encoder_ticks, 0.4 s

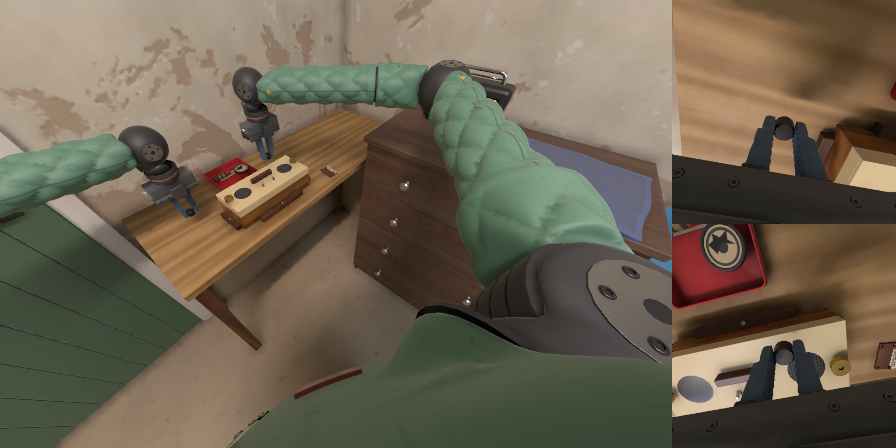R joints 93 38 -94 93 -89 87 33, 846 -157 124, 0 0 -100, 38 -93 0, 21. L joints 89 40 -95 107 87 -85 -91, 749 123 69, 0 0 -100, 38 -93 0, 21. Torso joints 593. Base. Head -28 49. Camera 133 -36 549, 57 -32 -76, -48 -88 1
3102,2481,979,3110,1038,3038,2426,21,3058,2505,970,3262,3036,1083,1010,21,593,0,0,2048,1724,2601

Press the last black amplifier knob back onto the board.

3110,2527,991,3246,1046,3054,2515,0,3093,2439,1005,3247,3080,1035,1058,0,593,0,0,2048,1725,2601
